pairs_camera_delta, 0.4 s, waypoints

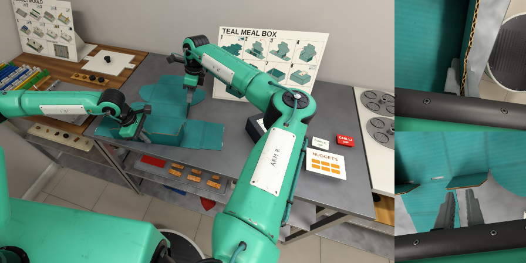R -30 -137 801, -13 69 72, 17 -70 70, 16. L -195 32 775, 37 59 72, -17 80 -57, 3. Base. Camera 1521, -3 -59 -80

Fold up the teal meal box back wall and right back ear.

R: position x=-9 y=+5 z=+15 rotation rx=-2.8 ry=-3.4 rz=-1.6 grip=+69 | L: position x=+0 y=+8 z=+11 rotation rx=-0.8 ry=+0.1 rz=+0.5 grip=-3 | base forward=+0 left=+0 turn_left=+0.0
